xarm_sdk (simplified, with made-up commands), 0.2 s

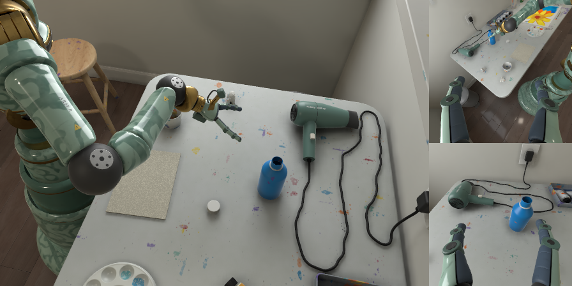R 400 -386 176, 68 -56 -48, -60 -79 7, 83, tips 0 -50 96, 0 49 97. L 359 99 416, 0 -81 -59, -97 14 -19, 83, tips 0 50 96, 0 -49 97. Camera 52 -788 787, 35 50 -79, 83 -55 2
right.set_servo_cartesian([400.2, -386.2, 176.1, 171.2, -60.8, -29.5])
right.set_gripper_position(850)
right.move_thumb(0.0, -49.5, 96.4)
right.move_index(0.0, 49.0, 96.8)
left.set_servo_cartesian([359.4, 98.9, 415.6, -162.1, -51.5, -112.5])
left.set_gripper_position(850)
left.move_thumb(0.0, 49.7, 96.4)
left.move_index(0.0, -49.4, 96.7)

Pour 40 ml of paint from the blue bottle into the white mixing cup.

right.set_servo_cartesian([383.5, -405.3, 134.4, 176.3, -63.4, -41.5])
right.move_index(0.0, 49.0, 96.9)
left.set_servo_cartesian([359.3, 98.8, 415.8, -162.0, -51.5, -112.6])
